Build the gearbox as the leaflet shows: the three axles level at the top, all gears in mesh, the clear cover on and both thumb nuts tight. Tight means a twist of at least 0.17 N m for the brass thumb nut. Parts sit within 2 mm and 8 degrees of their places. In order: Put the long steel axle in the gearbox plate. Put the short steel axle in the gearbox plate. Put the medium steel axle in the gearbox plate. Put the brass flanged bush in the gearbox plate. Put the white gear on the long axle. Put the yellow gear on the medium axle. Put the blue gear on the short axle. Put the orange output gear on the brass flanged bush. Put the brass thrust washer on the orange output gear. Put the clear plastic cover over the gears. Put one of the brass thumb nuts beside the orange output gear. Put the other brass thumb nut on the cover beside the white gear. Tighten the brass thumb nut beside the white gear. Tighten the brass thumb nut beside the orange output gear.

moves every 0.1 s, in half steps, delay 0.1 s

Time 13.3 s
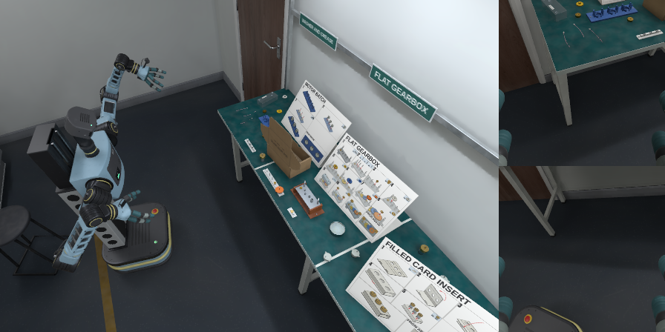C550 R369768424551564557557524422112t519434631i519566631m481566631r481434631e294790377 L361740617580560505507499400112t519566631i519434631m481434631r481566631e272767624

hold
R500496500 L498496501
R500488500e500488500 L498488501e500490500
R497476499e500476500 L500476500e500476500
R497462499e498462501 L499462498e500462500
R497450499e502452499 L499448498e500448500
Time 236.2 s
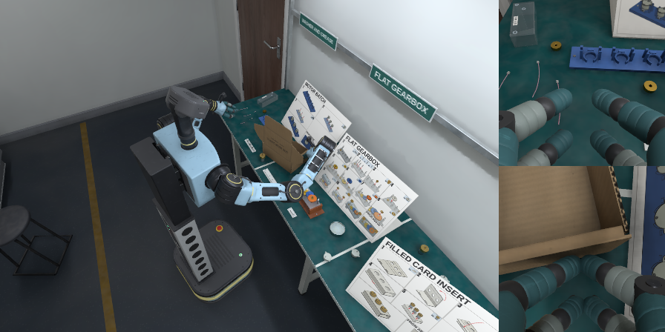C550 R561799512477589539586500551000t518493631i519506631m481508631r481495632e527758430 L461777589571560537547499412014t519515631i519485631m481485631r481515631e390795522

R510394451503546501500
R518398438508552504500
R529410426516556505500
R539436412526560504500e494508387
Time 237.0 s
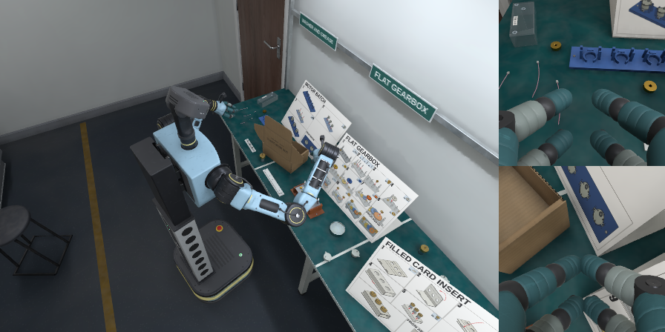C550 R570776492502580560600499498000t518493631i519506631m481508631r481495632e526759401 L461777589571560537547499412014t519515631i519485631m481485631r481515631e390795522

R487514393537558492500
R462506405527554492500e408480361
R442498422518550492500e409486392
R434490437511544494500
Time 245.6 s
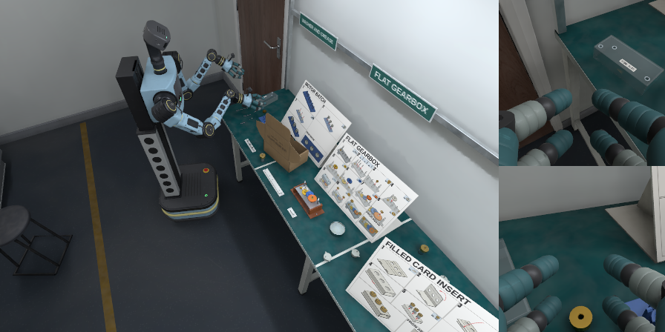C550 R506797630593535511512500401033t518475631i519524631m481525631r481475631e421781556 L470777685580560494492499400014t519515631i519485631m481485631r481515631e375795667

R503554497
R499540498
R499528498
hold
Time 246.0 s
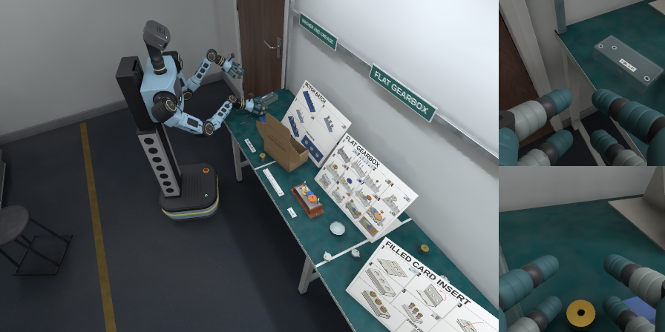C550 R508807631594533512512500401033t518475631i519524631m481525631r481475631e420781557 L470777685580560494492499400014t519515631i519485631m481485631r481515631e375795667

hold
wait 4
R497498499
R497496499
hold
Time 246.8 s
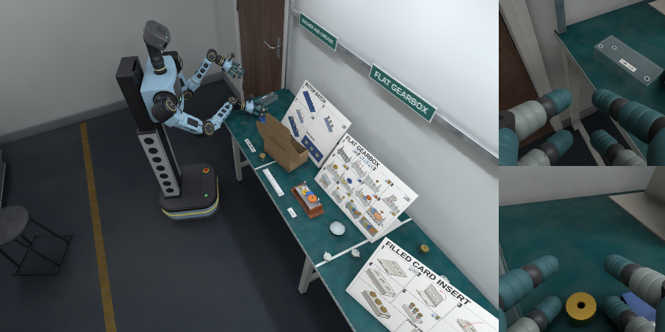C550 R508808631594533512513500401033t518475631i519524631m481525631r481475631e420781557 L470777685580560494492499400014t519515631i519485631m481485631r481515631e375795667

hold
hold
R497500499
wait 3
R497500499
hold
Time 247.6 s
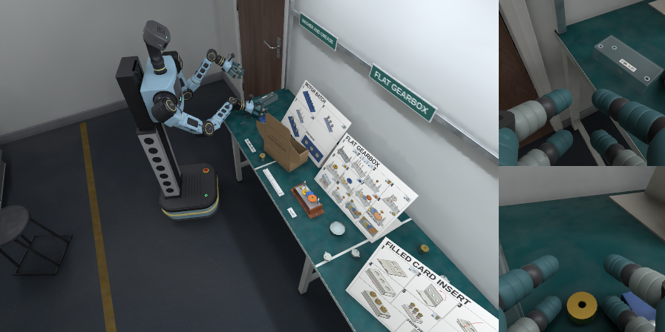C550 R508808631594533512513500401033t518475631i519524631m481525631r481475631e420781558 L470777685580560494492499400014t519515631i519485631m481485631r481515631e375795667

hold
hold
R499500498
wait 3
Rt500505500i500494500m500495500r500506500
hold
Rt500505500m500495500
Rt500505500i500494500m500495500r500506500
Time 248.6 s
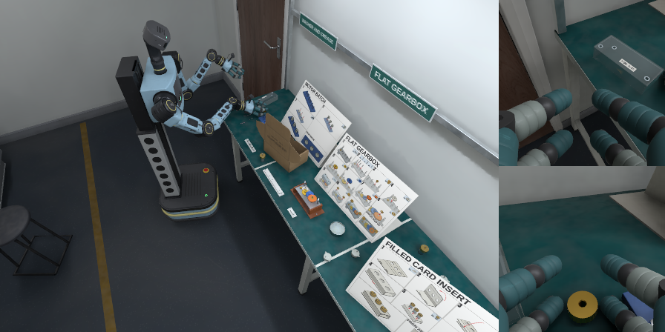C550 R508808631594533512513500401024t518479631i519520631m481521631r481479632e420781558 L470777685580560494492499400014t519515631i519485631m481485631r481515631e375795667

Rt500505500i500494500m500495500r500506500
Rt500505500i500494500m500495500r500506500
Rt500505500i500494500m500500499r500502499
Rt500505500i500494500m500500499
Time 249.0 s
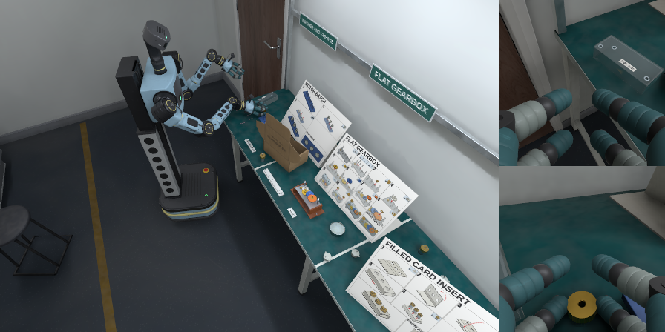C550 R508808631594533512513500401013t518485631i519514631m481518632r481482632e420781558 L470777685580560494492499400014t519515631i519485631m481485631r481515631e375795667

Rt500505500i500494500
Rt500505500i500494500
Rt500505500i500495500m500501500
Rt500505500r500501500
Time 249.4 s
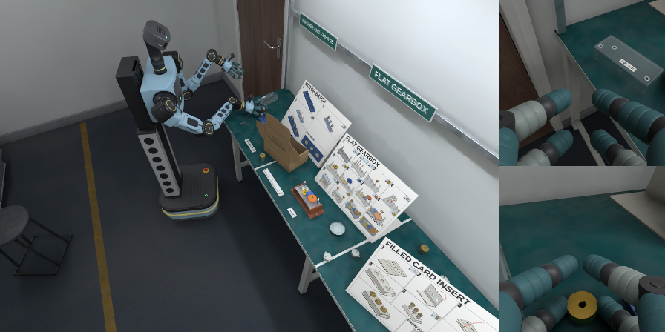C550 R508808631594533512513500401001t518490631i519508631m481519631r481481631e420781558 L470777685580560494492499400014t519515631i519485631m481485631r481515631e375795667

Rt500502499i500496498m500497499r500505499
Rt500504497i500492496m500492498r500509497
Rt500502498i500495497m500495499r500506498
Rt500503499i500494498m500494499r500507498
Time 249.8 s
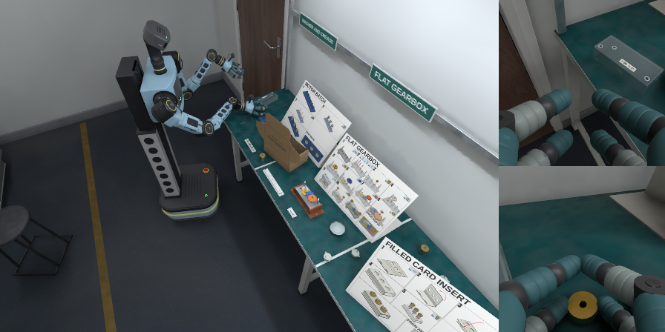C550 R508808631594533512513500401000t518493631i519505631m481518631r481483631e420781558 L470777685580560494492499400014t519515631i519485631m481485631r481515631e375795667

Ri500495498r500506498
hold
hold
hold
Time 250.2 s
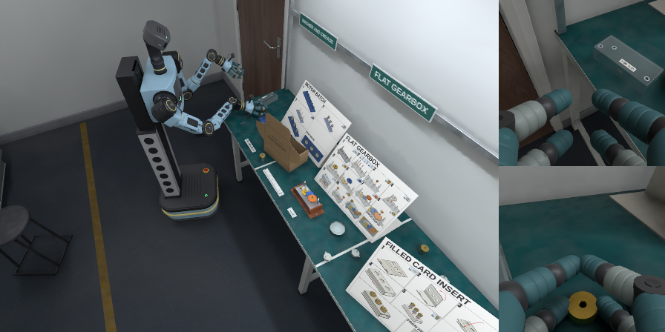C550 R508808631594533512512500401000t518493631i519505631m481518631r481483631e420781558 L470777685580560494492499400014t519515631i519485631m481485631r481515631e375795667

hold
hold
hold
hold
Rt500502499
Ri500496498
hold
hold
hold
hold
hold
hold
hold
hold
hold
hold
hold
hold
Rt500502499
hold
hold
hold
Ri500497498
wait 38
Ri500496498
hold
hold
hold
hold
hold
hold
hold
hold
hold
Rt500501499
hold
hold
Rt500502499
hold
hold
hold
hold
hold
hold
hold
hold
hold
hold
hold
hold
hold
hold
hold
hold
R499494498 L525500480499492504500t500503500i500497500m500497500r500503500
R499488498 L553504462499480511500t500515500i500485500m500485500r500515500
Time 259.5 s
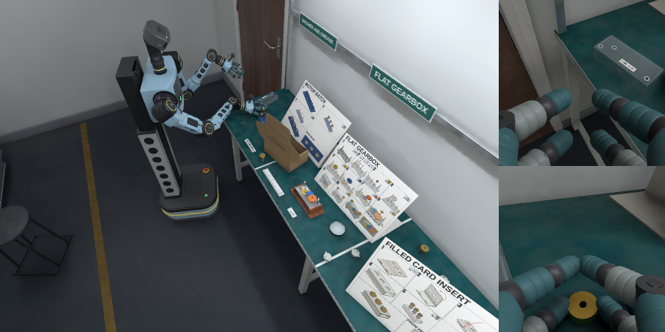C550 R508808631594533512513500401000t518492630i519505630m481518631r481483631e420781558 L470777685580560494492499400014t519515631i519485631m481485631r481515631e375795667

R499476498 L591512436498462521500t500526500i500474500m500474500r500527500
R499464496 L618518421499446530500t500528500i500472500m500472500r500529500
R499444496e512496490 L631526410496434535500
R496420493e514496485 L633532410495428537500i500489499r500511499
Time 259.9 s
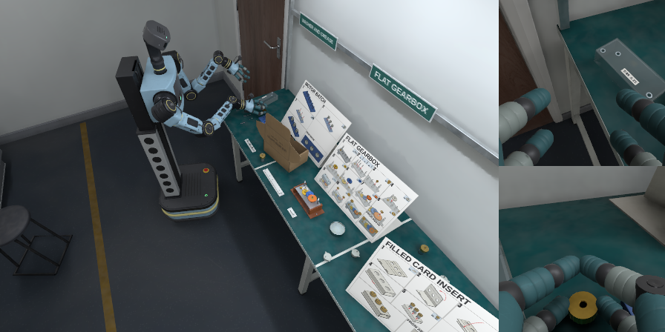C550 R508806631594533512513500401000t518492630i519505630m481518631r481483631e420781557 L482779679573568504508498400058t519538632i519464632m481464632r481536632e386794664

R488396476501496502500e514502464 L631542410491426537500m500495499
R477384453500490506500e510510440 L624550413490428535500
R462392418497484511500e504520406 L604552423491442526500
R446410389497478516500e496524382 L579548437493458517500
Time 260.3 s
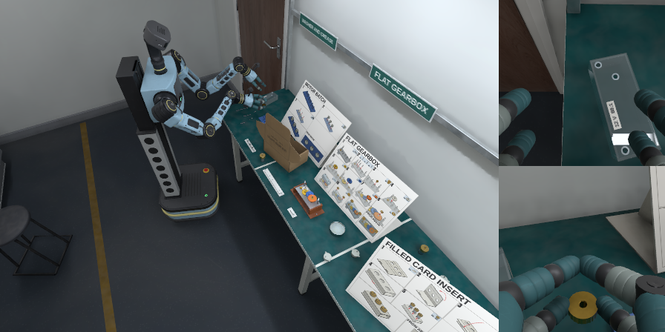C550 R506790627593535515515500401000t518492630i519505630m481518631r481483631e422782549 L505788665548583526550499413077t519547631i519454631m481453631r481547631e415780650

R437432367495474518500e488522361 L546532460497476509500
R430448358494472521500e480512351 L523518478497488503500
R430462356494472521500e473500349
R431472362491474519500e469490355
